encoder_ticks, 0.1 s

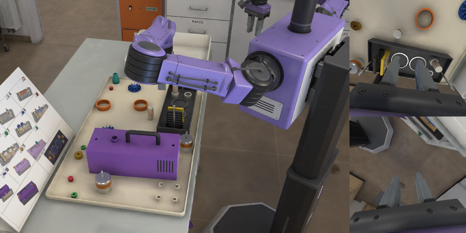R joints 131 92 66 137 55 128 -78, 336 -322 1072, 0 0 -100, 98 -21 0, 33. L joints 115 49 65 117 75 93 67, 438 164 1009, 0 -1 -100, 52 -85 0, 35. Torso joints 787. Base. Camera -274 1042 1742, 47 -63 -62, -79 -61 2
3533,3099,2800,3605,2679,3505,1164,33,3360,2601,2787,3380,2902,3104,2812,35,787,0,0,2048

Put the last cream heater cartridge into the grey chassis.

3533,3099,2800,3605,2678,3505,1164,33,3333,2655,2731,3364,2863,3053,2699,35,787,0,0,2048
